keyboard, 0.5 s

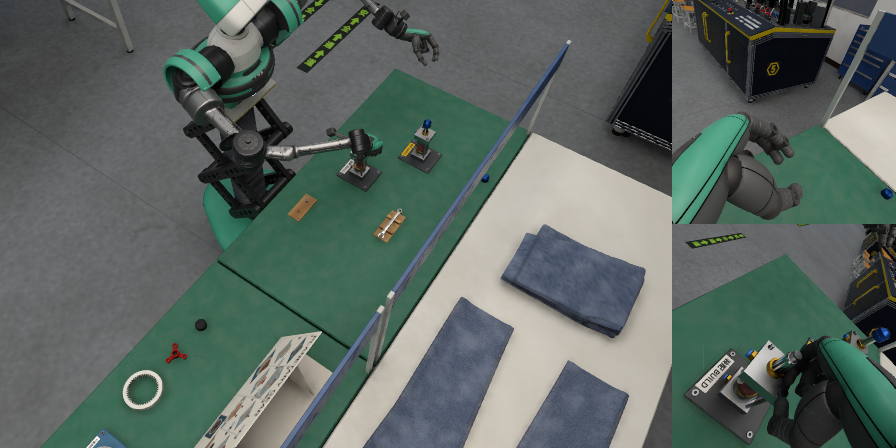R 119 1448 1214, 0 100 0, 45 0 89, 7, tips 18 31 106, 18 63 107, 6 43 74, -9 40 65, -21 39 60. L 352 1304 1550, 42 67 -61, -82 -1 -58, 30, tips 15 -24 124, 24 -69 125, 6 -70 125, -10 -40 66, -21 -40 59. Base. Camera 1574, 1 84 55, 100 -2 0

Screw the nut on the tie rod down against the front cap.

R> x6 thumb 0 5 0 index 0 -3 0
